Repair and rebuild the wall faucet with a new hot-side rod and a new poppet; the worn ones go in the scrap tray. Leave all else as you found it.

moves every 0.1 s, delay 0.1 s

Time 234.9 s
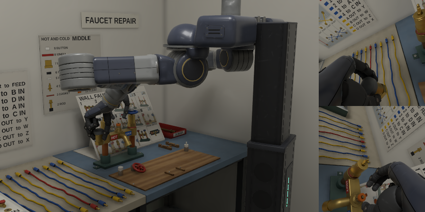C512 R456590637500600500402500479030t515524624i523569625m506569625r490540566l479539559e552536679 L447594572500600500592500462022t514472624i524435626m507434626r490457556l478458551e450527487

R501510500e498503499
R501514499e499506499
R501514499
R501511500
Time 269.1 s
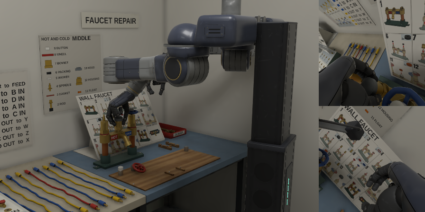C512 R495572679500600500412500547030t515524624i524569625m507569625r490540566l478539560e597520677 L456598637500600500598500522022t515472625i524435625m506435626r490457556l478458551e465535567

Lt500487496i498508498m500506497
hold
L501499498500503500500
L501499498500522500500e486495485
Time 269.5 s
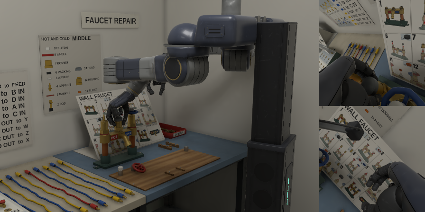C512 R495572679500600500412500547030t515524624i524569625m507569625r490540566l478539560e597520677 L456598637500600500598500521022t516472624i524435625m506435625r490457556l478458551e464535566

L500499498500542500500
L500499497500551500500e470493459
L501499498500552499500
L501500498500553499500t498487497e477496456
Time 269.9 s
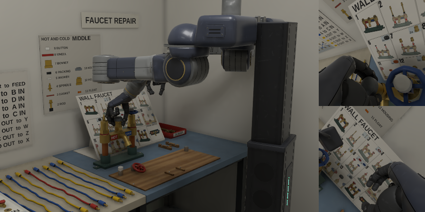C512 R495572679500600500412500547030t515524624i524569625m507569625r490540566l478539560e597520677 L456598637500600500596500471022t516472624i524434625m506435625r490457556l478458551e456533555

L501500498501552500500
L502499498501546500500e488492470
L502500498500540500500
R501499499 L501500498500537499500
